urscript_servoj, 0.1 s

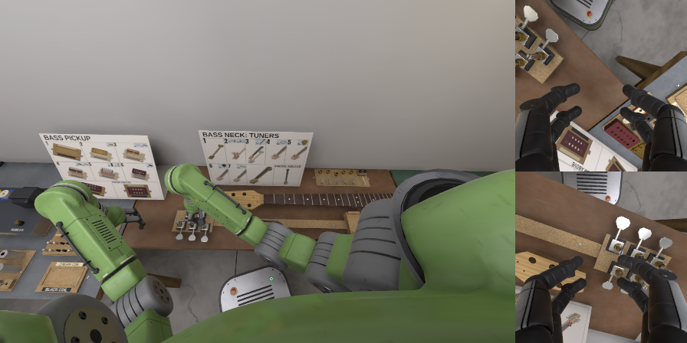R joints -43 7 27 83 106 163 56, 394 98 108, -1 -2 -100, -7 100 -2, 46, tips 18 -31 147, 18 31 147, -18 31 147, -18 -30 147. L joints 28 -28 71 71 117 151 26, 397 367 132, 0 0 -100, -45 89 0, 57, tips 18 37 146, 18 -37 146, -18 -36 146, -18 37 146. Torso joints 834. Base. Head -16 57. Camera 100 -15 788, 52 -15 -84, -28 -96 0
servoj([-0.7561, 0.1219, 0.4695, 1.4485, 1.8524, 2.8484, 0.9747]) # right
rq_move(162) # right
set_thumb([0.018, -0.031, 0.147]) # right
set_index([0.018, 0.031, 0.147]) # right
set_middle([-0.018, 0.031, 0.147]) # right
set_ring([-0.018, -0.030, 0.147]) # right
servoj([0.4841, -0.4817, 1.2363, 1.2349, 2.0416, 2.6385, 0.4570]) # left
rq_move(139) # left
set_thumb([0.018, 0.037, 0.146]) # left
set_index([0.018, -0.037, 0.146]) # left
set_middle([-0.018, -0.036, 0.146]) # left
set_ring([-0.018, 0.037, 0.146]) # left
set_torso([0.834])
set_base([0.000, 0.000, 0.0000])
set_head([-0.2794, 0.9951])

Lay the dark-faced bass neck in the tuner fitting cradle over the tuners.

servoj([-0.6354, -0.0852, 0.6994, 1.4327, 1.8161, 2.8819, 0.7765]) # right
rq_move(103) # right
set_thumb([0.018, -0.047, 0.147]) # right
set_index([0.018, 0.047, 0.147]) # right
set_middle([-0.018, 0.047, 0.147]) # right
set_ring([-0.018, -0.047, 0.147]) # right
servoj([0.3176, -0.5065, 1.1786, 1.3417, 2.0061, 2.6885, 0.6796]) # left
rq_move(138) # left
set_middle([-0.018, -0.037, 0.146]) # left
set_base([0.000, 0.000, 0.0002])
